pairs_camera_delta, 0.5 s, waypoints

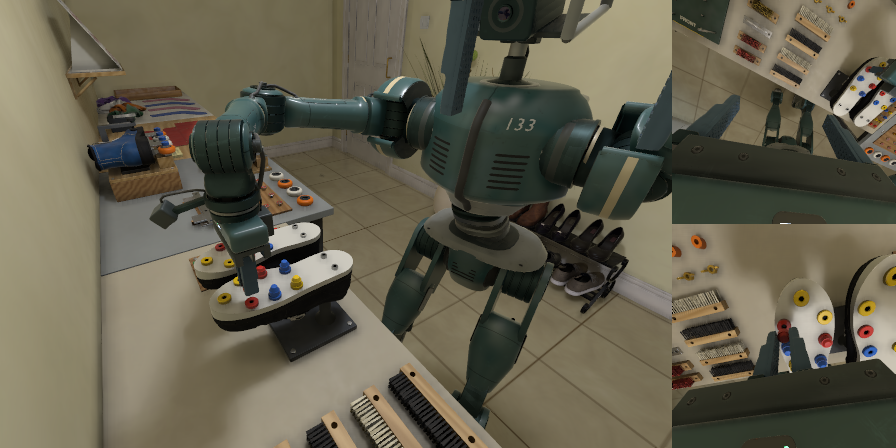R -133 88 492, 0 86 51, -53 -44 73, 15. L 136 -76 217, -1 86 52, -74 -35 58, 110. Base. Camera 527, 1 -86 -52

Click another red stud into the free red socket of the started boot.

R: position x=+1 y=+15 z=+10 rotation rx=+0.4 ry=+0.1 rz=-0.3 grip=-15 | L: position x=+0 y=+0 z=+0 | base forward=+0 left=+0 turn_left=+0.0
